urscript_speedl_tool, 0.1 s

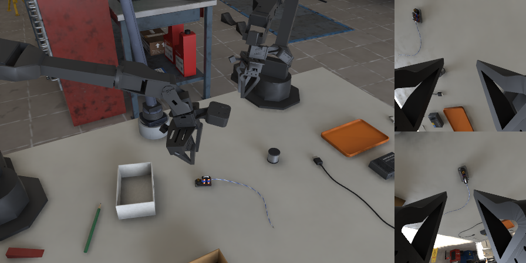R -7 540 593, 26 96 3, 22 -9 97, 41. L 132 499 819, -17 96 -24, -2 24 97, 51. Camera 1482, 0 62 78, 100 0 0

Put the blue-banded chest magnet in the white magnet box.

speedl(in_tool([-0.019, 0.059, 0.151, 0.14, 0.14, -0.77]), a=5) # right
rq_move(107) # right
speedl(in_tool([0.000, 0.000, 0.000, 0.00, 0.00, 0.00]), a=5) # left
rq_move(59) # left
